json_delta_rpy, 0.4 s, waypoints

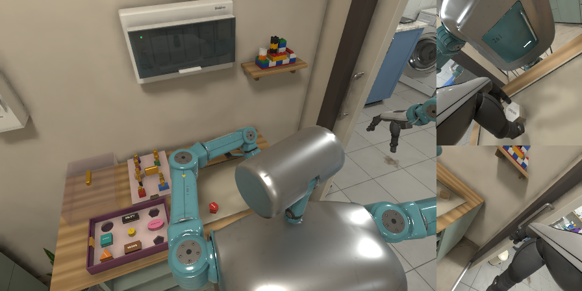R 398 -463 255, 0 0 -100, 100 0 0, 96, tips 15 -12 123, 21 106 124, 4 106 125. L 445 -40 36, 0 0 -100, 92 40 0, 31, tips 15 -15 124, 15 -79 125, 6 -43 74. Base. Camera -146 208 826, 74 -12 -66, -19 -98 -3

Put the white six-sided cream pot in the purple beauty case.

{"right": {"position": {"x": -0.3, "y": 0.0, "z": 0.0}}, "left": {"position": {"x": 0.2, "y": 0.2, "z": -4.4}, "rotation": {"roll": 0.0, "pitch": -0.1, "yaw": 0.0}, "grip": 0.25, "thumb": {"thumb_x": 0.0, "thumb_y": -5.0, "thumb_z": 0.0}, "index": {"index_x": 0.0, "index_y": 5.0, "index_z": 0.0}, "middle": {"middle_x": 0.0, "middle_y": -0.1, "middle_z": -0.7}}, "base": {"forward": -0.1, "left": 0.1, "turn_left": 0.0}}
